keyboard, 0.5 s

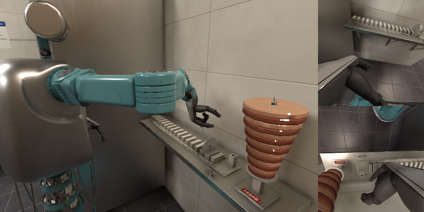R 217 267 625, 92 36 -15, -30 90 32, 26, tips 15 18 124, 15 75 126, 6 44 74. L -373 454 837, 32 65 -69, -59 -44 -68, 96, tips 15 12 123, 21 -106 124, 4 -106 125. Base. Camera 509, -1 31 95, 100 2 0

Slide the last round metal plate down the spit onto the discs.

R> a7 f42 w31 i17 e4 j11 x13 thumb 1 4 -1 index 1 -8 -1
